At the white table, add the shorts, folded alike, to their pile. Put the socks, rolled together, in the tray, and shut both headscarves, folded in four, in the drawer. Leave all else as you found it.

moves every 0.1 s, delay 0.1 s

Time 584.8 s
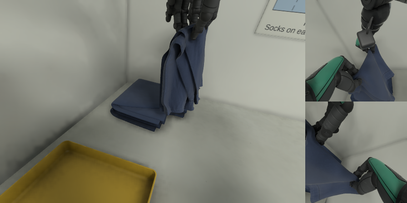C530 R538501376509590543411488543004t517530624i521548625m506549626r487549623l472549609e590507288 L523502341509590543531539413002t517467624i522448626m504451626r487453622l472412610e455495259 E483509

hold
hold
hold
hold
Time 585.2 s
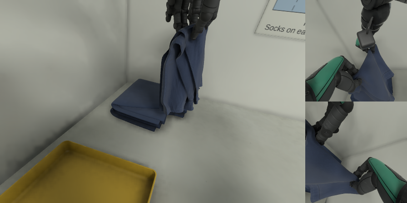C530 R538501376509590543411488543004t517530624i521548625m506549626r487549623l472549609e590507288 L523502341509590543531539413002t517467624i522448626m504451626r487453622l472412610e455495259 E483509

hold
hold
Le499506504
Le500512508
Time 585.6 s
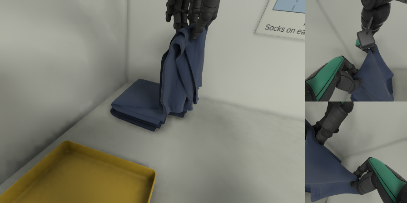C530 R538501376509590543411488543004t517530624i521548625m506549626r487549623l472549609e590507288 L523502341509590543531539413002t517467624i522448626m504451626r487453622l472412610e455495259 E483509

R500501501 L501499499500500499500
R501503504500498499500 L504500502500498498500
R503505506500497499500 L507501504500497498500
R506506509 L510504507501499499500
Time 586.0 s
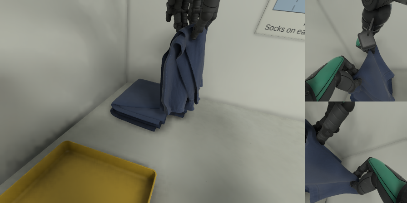C530 R538501377509590543410488542004t517530624i521548625m506549626r487549623l472549609e589507288 L523502341509590543532538414002t517467624i522448626m504451626r487453622l472412610e456498261 E483509

R508507512 L511506509502501499500
R509508514500501500500 L513507511502503499500
R510508515 L514508512502504499500
R510509516500502500500 L515508513503504500500
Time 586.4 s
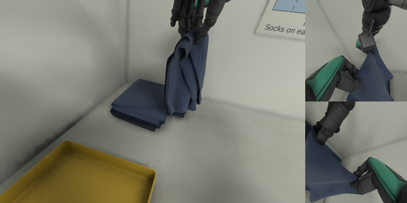C530 R540504381508590543409489541004t517530624i521548625m506549626r487549623l472549609e587508290 L528504345510589545533539414002t517467624i522448626m504451626r487453622l472412610e461500261 E483509

R510509516 L515508512503504500500
R509510516501501501500 L515509512503503500500e513512503
R507512514500501501500 L511511511501503499500
R501517511 L505516508499501499500e505507503
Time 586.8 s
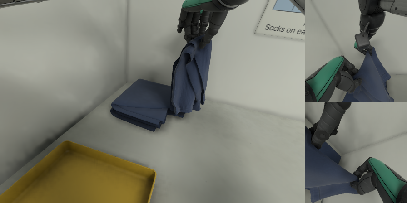C530 R544508387508590543410488542004t517529624i521548625m506549626r487549623l472549609e585509291 L533508351512587547530542414002t517467624i522448626m504451626r487453622l472412610e466503262 E483509

R496521508499501500500 L497519506498499500500e498501501
R494522507498500500500 L495521504497499500500e496498500
R492521507498500501500 L493520504496499500500e495500501
R487519507 L488517505496498499500e493502503
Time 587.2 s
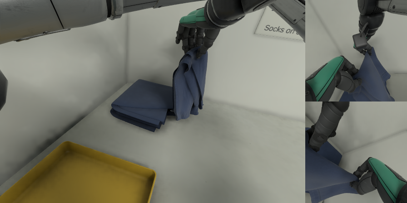C530 R544515391508591541410489543004t517529624i521548625m506549626r487549623l472549609e584512293 L533516355512588545530540414002t517467624i522448626m504451626r487453622l472412610e467505263 E483509

R483516507499500501500 L484514506496497499500
R482515507499500501500 L481514506495497500500
R481513507500500502500 L482513506495498500500
R482514507500500502500 L482513506495497500500
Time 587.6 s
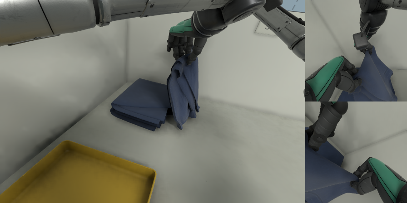C530 R538522393507592539410488543004t517529624i521548625m506549626r487549623l472549609e580514295 L528522357511591541534535413002t517467624i522448626m504451626r487453622l473412610e465506264 E483509

R482513507 L483513506496497500500
R483512506499499501500 L484512506496497500500
R485510505 L486510505496498500500
R488508504500500501500 L489507503497499500500
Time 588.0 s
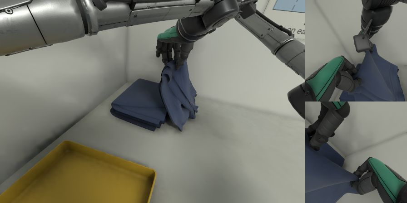C530 R531527396505592538410487543004t517530624i521548625m506549626r487549623l472549609e576516297 L521527360509593536538530412002t517467624i522448626m504451626r487453622l472412610e462509266 E483509

R492505503 L492505501498499500500
L496503500
hold
hold
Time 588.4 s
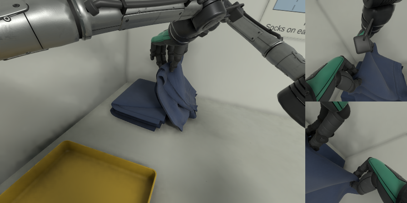C530 R528530398504592538411486542004t517530624i521548625m506549626r487549623l472549609e573517298 L517530361509594533540527412002t517467624i522448626m504451626r487453622l472412610e461510266 E483509

hold
R497502501500500501500 L498502500499500500500
R493505502 L494505501497499500500
R489509503500499501500 L490509503495497500500
R486511503500499502500 L487511504494496500500
